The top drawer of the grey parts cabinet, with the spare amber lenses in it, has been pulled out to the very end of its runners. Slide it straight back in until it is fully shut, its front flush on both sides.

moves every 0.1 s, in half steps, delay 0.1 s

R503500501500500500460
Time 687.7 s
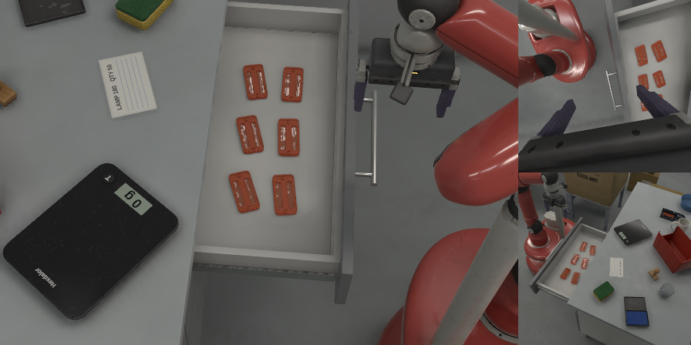C558 R557745433500600500400500509110e629730409

R507502507496508505460
R518508519491518511460
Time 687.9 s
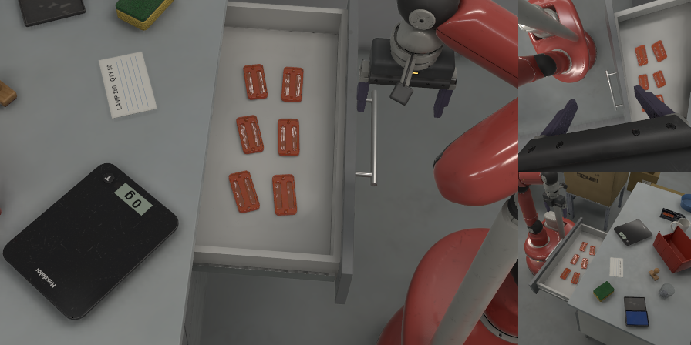C558 R557745433500600500400500509095e629730409

R525516526487526516460
R525522529485530517460
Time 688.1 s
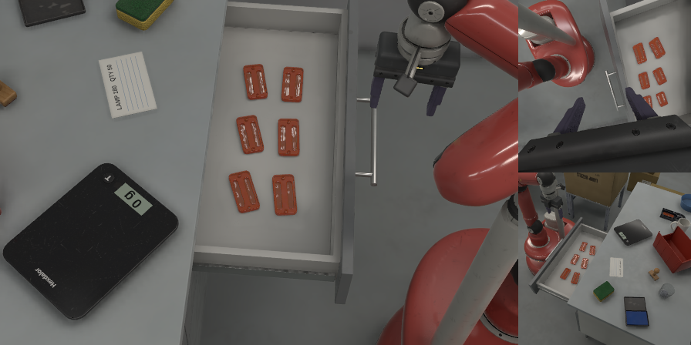C558 R559746435495600496402495518066e632730409

R523526528485530517460
R521528527485530517460
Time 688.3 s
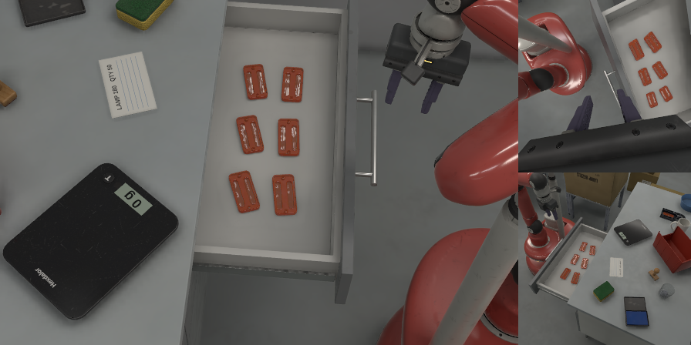C558 R562749438488599491405491529037e638730409

R520530525485530517470
R516534523485532517500
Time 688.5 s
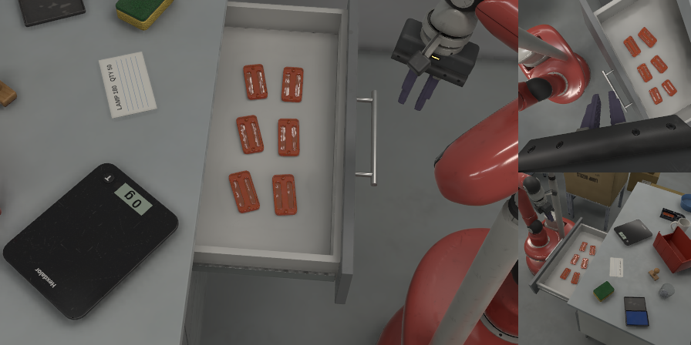C558 R564752441480597487409487540008e643730408

R515536522485532517500
R515536522486530519500
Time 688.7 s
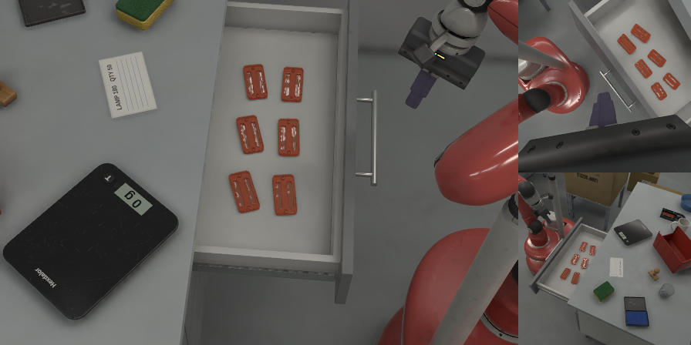C558 R565756444472595484416484552000e648731406

R512536521486530519500e542510491
R508536519485530517500
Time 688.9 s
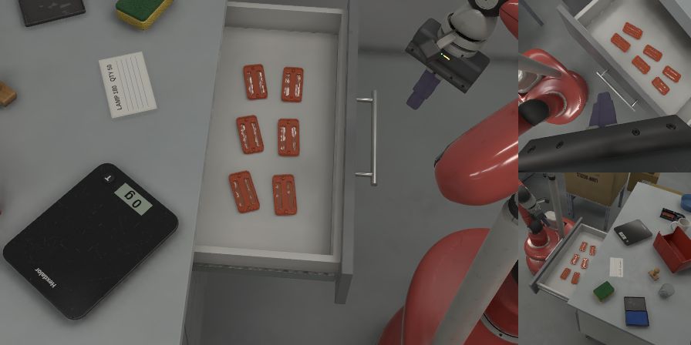C558 R567761446464592483424481562000e652732405

R505538518485530517500
R503540519485530517500
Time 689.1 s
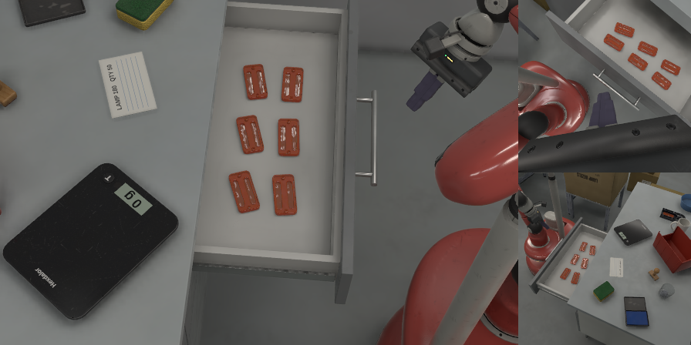C558 R567765448456588482433481571000e656733404

R502540518485530517500
R500540517485532517500
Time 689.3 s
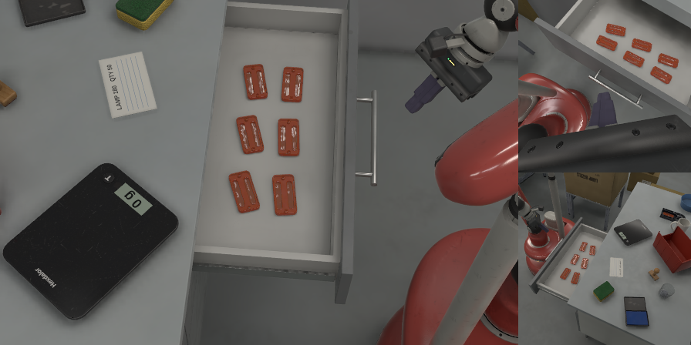C558 R567769450448584483442481580000e659734402

R496538515485532517500
R493538514486530519500e524510489
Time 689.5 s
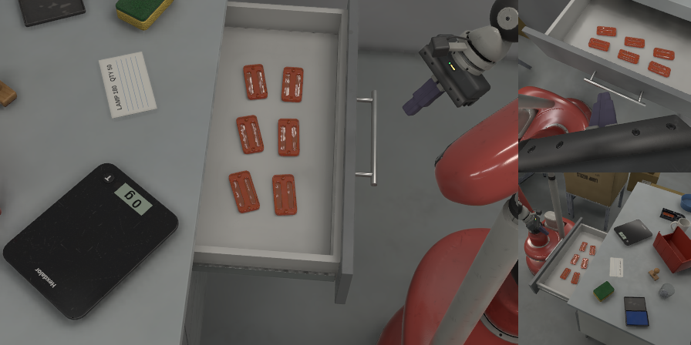C558 R567774452441579484454483587000e662735400

R489538512486530519500e523508492
R486538512485530517500e516506492
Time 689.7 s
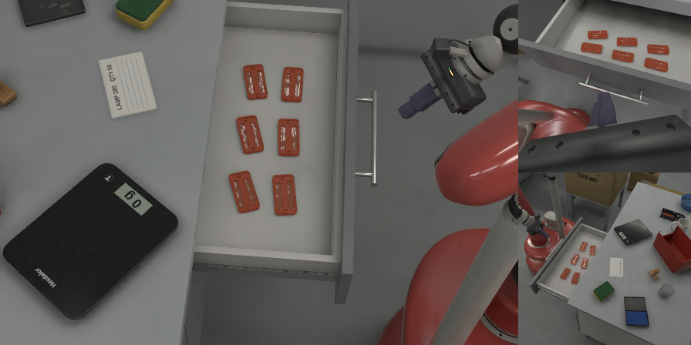C558 R566778454434574487465485592000e664736399

R482538512485530517500
R479536512485532517500
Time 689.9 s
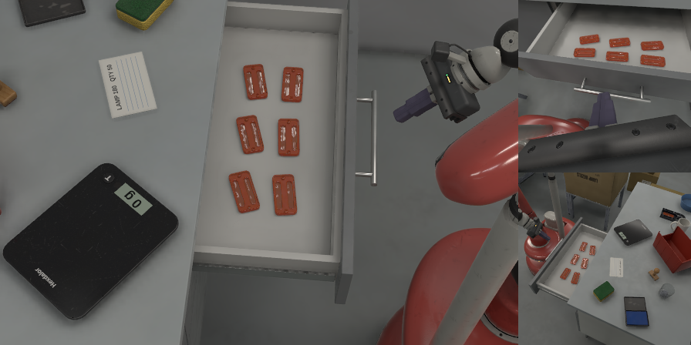C558 R564782455428569491477489597000e666737398

R477532508485532517500
R473530506485530517500
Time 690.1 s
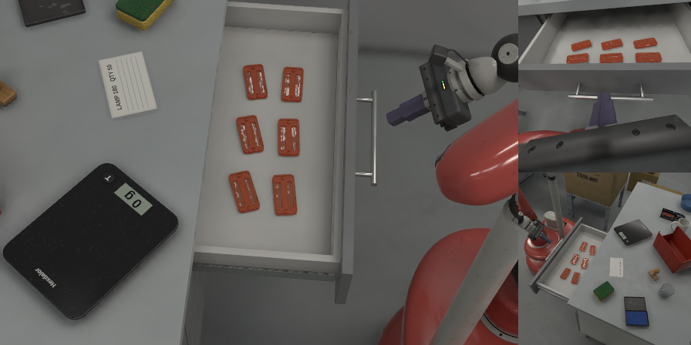C558 R561786456423564496489493599000e667737397

R470528506490522514500
R470526506496512508500
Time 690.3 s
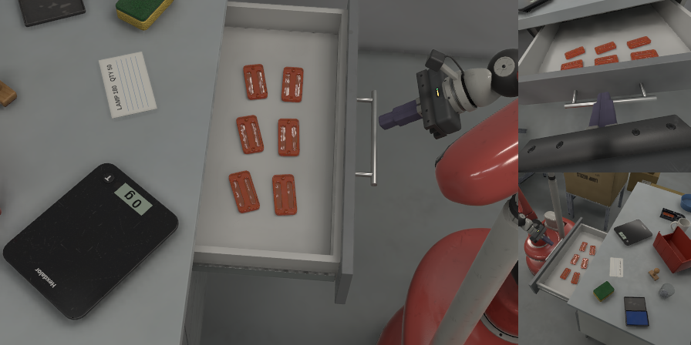C558 R558790457419559501500498600000e667737397

R478516503498506504500
R491506501498502501500
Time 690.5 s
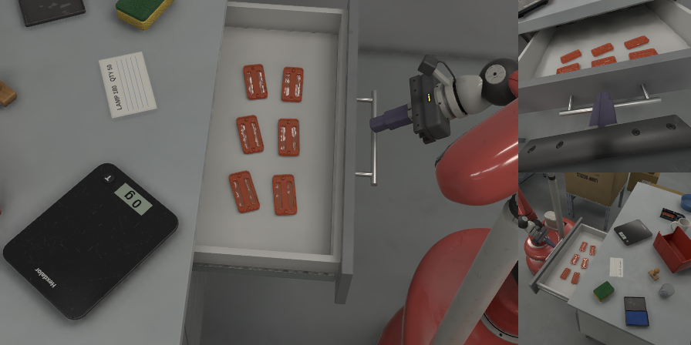C558 R555792458418557503503500600000e666737399

hold
hold
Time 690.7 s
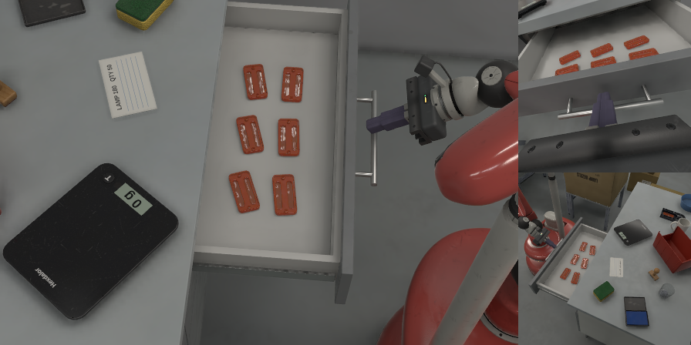C558 R554793458418557503504500600000e665736400

R502498499
hold
R502498499
R503496498
hold
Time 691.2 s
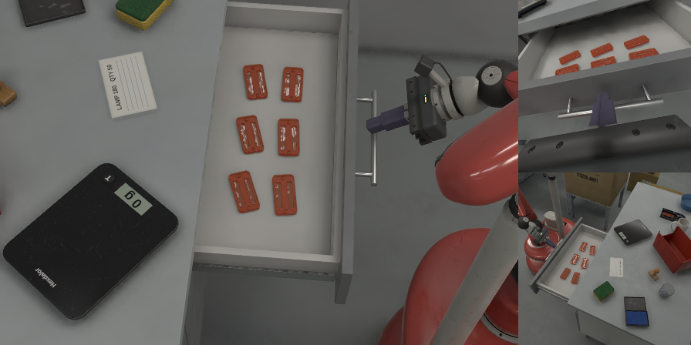C558 R554793458418557503504500600000e665736400

hold
R498500501
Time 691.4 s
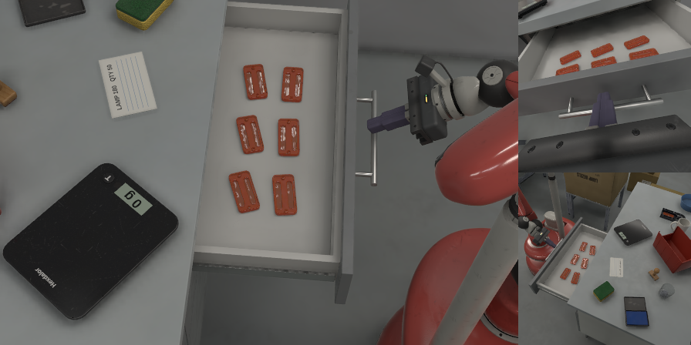C558 R554792457418557503504500600000e665736400

R488506501
R476514500500498500500
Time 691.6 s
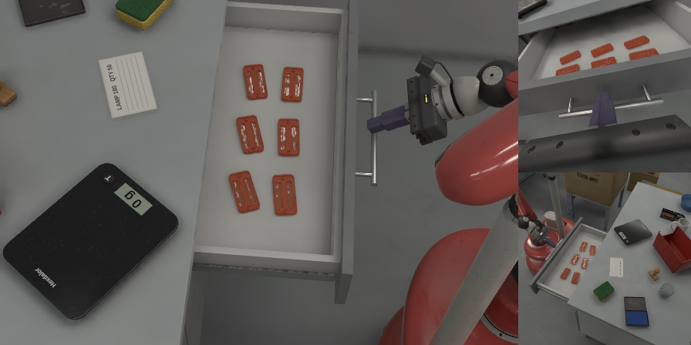C558 R554792458418557503504500600000e665736400

R467514501e476490528
R460508505
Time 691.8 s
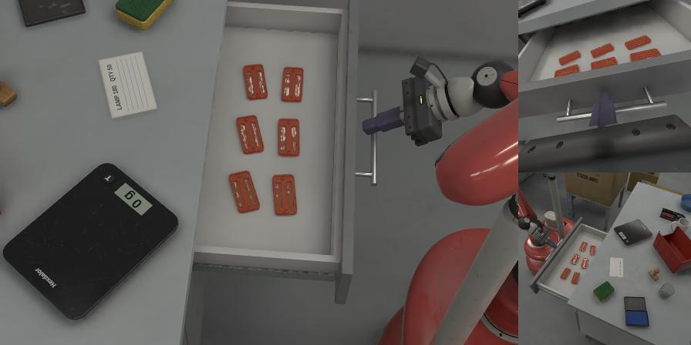C558 R551794458418557503503500600000e663735402

R444502506
R423502508
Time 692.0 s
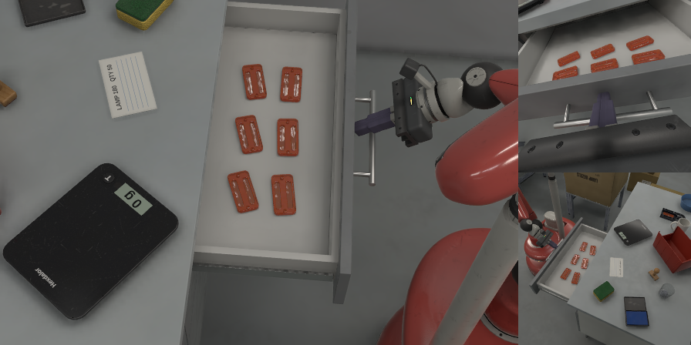C558 R547795458418557502503500600000e660734405

R406500508
R397500509
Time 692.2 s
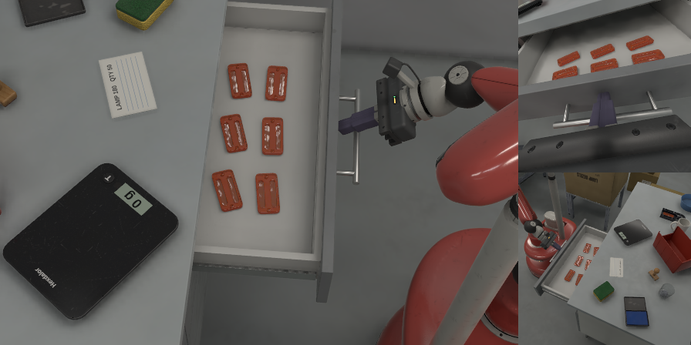C558 R539795459418557502503500600000e652732407

R393498509
R395498508
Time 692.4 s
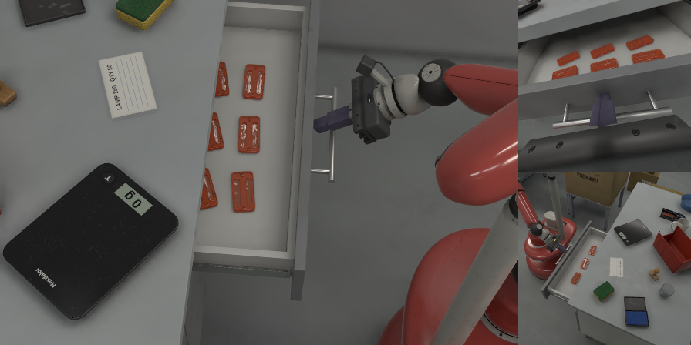C558 R528795460418558502503500600000e642730410

R399498508
R404498507
